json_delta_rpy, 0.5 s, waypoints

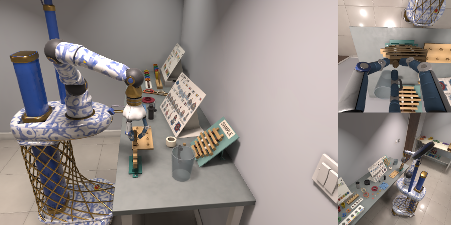R 367 -380 189, 0 -1 -100, 48 88 -1, 26, tips 0 -21 147, 18 11 147, -18 11 147. Base. Camera 375 -1176 701, 15 88 -45, 99 -14 5

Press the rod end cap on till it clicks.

{"arm": {"position": {"x": -1.2, "y": 1.7, "z": 16.1}, "thumb": {"thumb_x": 0.0, "thumb_y": 1.4, "thumb_z": 0.0}, "index": {"index_x": -1.1, "index_y": -1.0, "index_z": 0.0}, "middle": {"middle_x": 1.5, "middle_y": -0.9, "middle_z": 0.0}}, "base": {"forward": 0.0, "left": 0.1, "turn_left": 0.0}}
